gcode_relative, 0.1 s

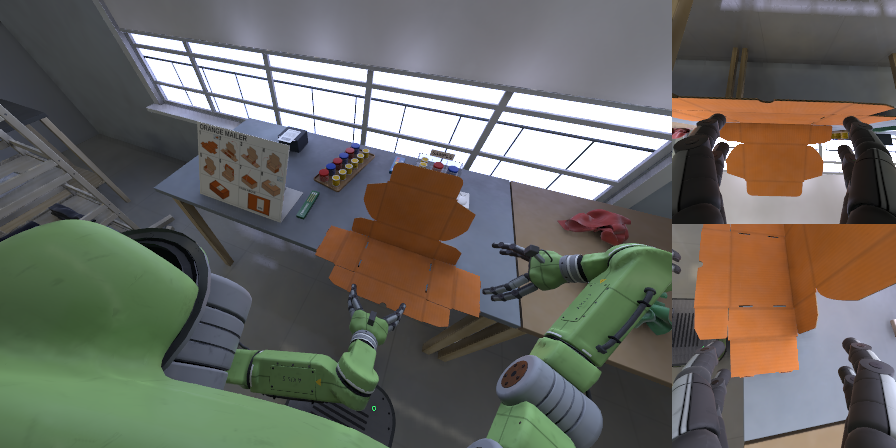R 549 -260 915, 18 53 -83, 98 -5 18, 126, tips 19 -74 146, 18 74 147, -18 74 147, -18 -74 147. L 355 22 834, 85 2 -53, -2 100 -1, 126, tips 19 74 147, 18 -73 147, -18 -74 147, -18 74 147. Base. Camera 98 38 1492, 57 25 -79, 41 -91 0

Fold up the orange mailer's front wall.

T1 G91 G1 X0.7 Y-1.1 Z-0.8 A0.1 B0.1 C0.0 S126.1
T2 G91 G1 X0.6 Y-1.0 Z-0.3 A0.2 B0.1 C0.0 S126.1
M100 (base) 0.2 -0.7 0.0
